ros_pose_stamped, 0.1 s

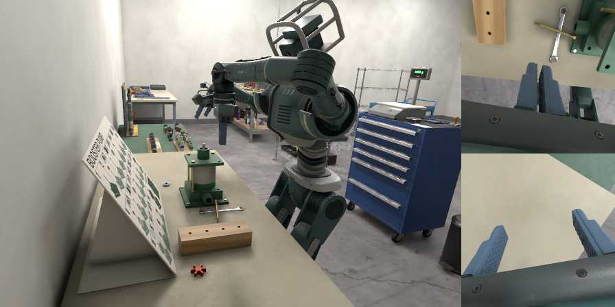R 316 -516 254, 35 -35 -87, -71 -71 0, 79. L 387 150 288, 0 1 -100, -11 -99 -1, 5. Base. Camera 638 1021 523, -29 -91 -29, -95 29 4
right_pose: {position: {x: 0.3161, y: -0.5158, z: 0.2542}, orientation: {x: 0.893, y: -0.369, z: 0.239, w: 0.100}}
right_gripper: {position: 0.0793}
left_pose: {position: {x: 0.3874, y: 0.1502, z: 0.2878}, orientation: {x: -0.998, y: 0.056, z: 0.000, w: 0.004}}
left_gripper: {position: 0.0047}
base: {forward: 0.0000, left: 0.0000, turn_left: 0.000}

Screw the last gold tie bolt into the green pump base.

right_pose: {position: {x: 0.3166, y: -0.5155, z: 0.2541}, orientation: {x: 0.893, y: -0.368, z: 0.240, w: 0.100}}
left_pose: {position: {x: 0.3878, y: 0.1468, z: 0.2569}, orientation: {x: -0.985, y: 0.172, z: 0.000, w: 0.004}}
left_gripper: {position: 0.0300}
